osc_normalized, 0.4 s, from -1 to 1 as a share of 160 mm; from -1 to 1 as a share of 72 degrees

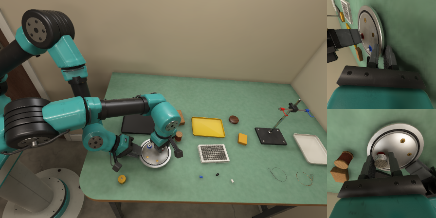R 798 46 49, 0 1 -100, -72 -70 -1, 35. L 694 24 23, 80 7 -60, -60 -5 -80, 16. Camera 758 -342 708, 5 67 -74, 100 3 9

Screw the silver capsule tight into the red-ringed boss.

[0.000, 0.000, 0.000, 0.000, 0.000, 0.000, 0.26, 0.024, -0.011, -0.012, 0.000, 0.000, 0.000, 0.66]
